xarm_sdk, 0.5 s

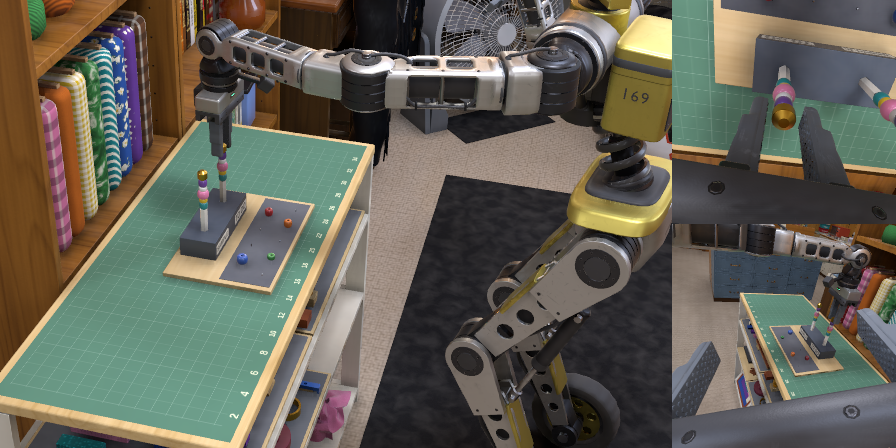R 325 -109 1120, 13 99 -9, 91 -8 41, 110. L 601 357 907, 0 0 -100, -16 99 0, 27. Camera -361 1791 1864, 38 -75 -55, -88 -47 4
right.set_servo_cartesian([325.4, -109.3, 1120.0, 102.6, -65.4, 161.0])
right.set_gripper_position(850)
left.set_servo_cartesian([600.6, 356.5, 906.9, -179.9, -0.1, -170.7])
left.set_gripper_position(205)

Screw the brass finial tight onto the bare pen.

left.set_servo_cartesian([598.5, 355.6, 932.1, -180.3, 1.7, -170.7])
left.set_gripper_position(228)
